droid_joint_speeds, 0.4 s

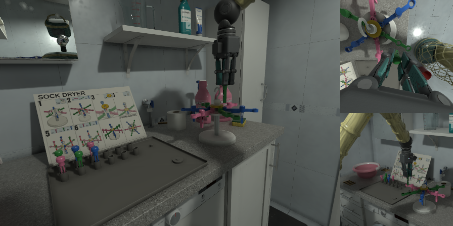R joints 158 30 5 114 140 50 131, 646 -367 281, 1 0 -100, -93 35 -1, 20. Torso joints 753. Base. Camera 326 224 307, 71 -67 -22, -69 -72 -5

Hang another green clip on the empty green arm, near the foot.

[0.00, 0.01, -0.02, 0.02, -0.02, -0.03, 0.00, 1.00, 0.000, 0.000, 0.000, 0.000]
